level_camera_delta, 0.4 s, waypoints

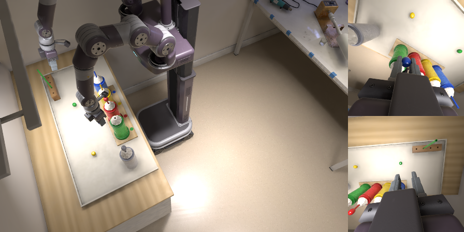R -636 971 816, -21 97 -15, -56 0 83, 31. L -365 1051 529, 0 100 0, -75 0 67, 23. Base. Camera 2101, 0 88 47, 100 0 0

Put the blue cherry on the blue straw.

R366539544500521501500 L462443634501542499494 B500500500
